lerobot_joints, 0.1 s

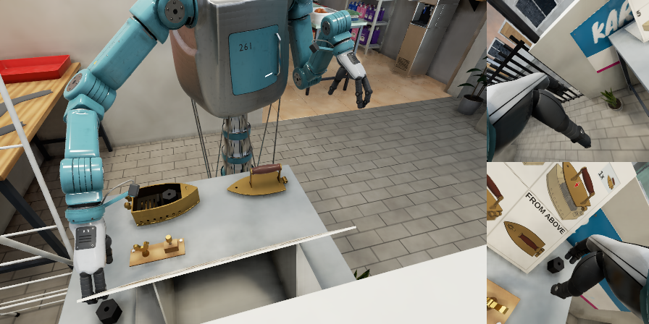R joints -4 55 9 79 40 -49 16, 398 -630 90, -5 -10 -99, 90 -43 0, 62, tips 15 8 125, 21 85 126, 4 85 126. L joints 13 9 -16 143 0 -115 19, 368 180 241, 0 0 -100, -100 0 0, 96, tips 15 12 123, 21 -106 124, 4 -106 125. Torso joints 422. Base. Camera 779 -547 618, -61 46 -65, 60 80 -1
{"right_j1.pos": -4.4, "right_j2.pos": 55.2, "right_j3.pos": 8.8, "right_j4.pos": 79.4, "right_j5.pos": 40.0, "right_j6.pos": -49.1, "right_j7.pos": 16.1, "right_grip.pos": 64, "right_thumb_x.pos": 15.2, "right_thumb_y.pos": 8.4, "right_thumb_z.pos": 124.6, "right_index_x.pos": 21.1, "right_index_y.pos": 85.4, "right_index_z.pos": 125.6, "right_middle_x.pos": 4.3, "right_middle_y.pos": 84.7, "right_middle_z.pos": 125.7, "left_j1.pos": 13.0, "left_j2.pos": 8.8, "left_j3.pos": -16.3, "left_j4.pos": 143.2, "left_j5.pos": 0.2, "left_j6.pos": -114.8, "left_j7.pos": 18.5, "left_grip.pos": 100, "left_thumb_x.pos": 15.1, "left_thumb_y.pos": 12.0, "left_thumb_z.pos": 123.1, "left_index_x.pos": 21.2, "left_index_y.pos": -105.7, "left_index_z.pos": 124.2, "left_middle_x.pos": 4.1, "left_middle_y.pos": -106.2, "left_middle_z.pos": 125.3, "t1.pos": 422.3, "forward.pos": 0.0, "left.pos": 0.0, "turn_left.pos": 0.0}

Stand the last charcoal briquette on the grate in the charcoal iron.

{"right_j1.pos": 9.9, "right_j2.pos": 53.8, "right_j3.pos": -1.0, "right_j4.pos": 62.7, "right_j5.pos": 46.4, "right_j6.pos": -42.6, "right_j7.pos": 1.0, "right_grip.pos": 64, "right_thumb_x.pos": 15.4, "right_thumb_y.pos": 8.7, "right_thumb_z.pos": 124.5, "right_index_x.pos": 21.0, "right_index_y.pos": 85.7, "right_index_z.pos": 125.6, "right_middle_x.pos": 4.3, "right_middle_y.pos": 84.9, "right_middle_z.pos": 125.8, "left_j1.pos": 12.9, "left_j2.pos": 8.9, "left_j3.pos": -16.2, "left_j4.pos": 143.3, "left_j5.pos": 0.3, "left_j6.pos": -114.8, "left_j7.pos": 18.5, "left_grip.pos": 100, "left_thumb_x.pos": 15.1, "left_thumb_y.pos": 12.0, "left_thumb_z.pos": 123.1, "left_index_x.pos": 21.2, "left_index_y.pos": -105.7, "left_index_z.pos": 124.2, "left_middle_x.pos": 4.1, "left_middle_y.pos": -106.2, "left_middle_z.pos": 125.3, "t1.pos": 422.3, "forward.pos": 0.0, "left.pos": 0.1, "turn_left.pos": 0.0}
